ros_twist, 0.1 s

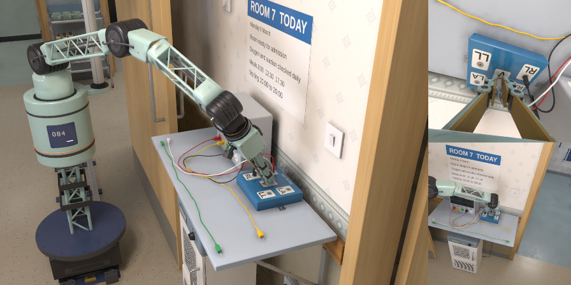R 948 670 72, -9 50 -86, -98 -17 1, 12. Camera 2124 82 883, -84 28 -46, 33 94 -2

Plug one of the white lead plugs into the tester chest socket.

twist: {linear: {x: -0.004, y: -0.002, z: 0.002}, angular: {x: 0.00, y: 0.00, z: 0.00}}
gripper: {position: 0.027}
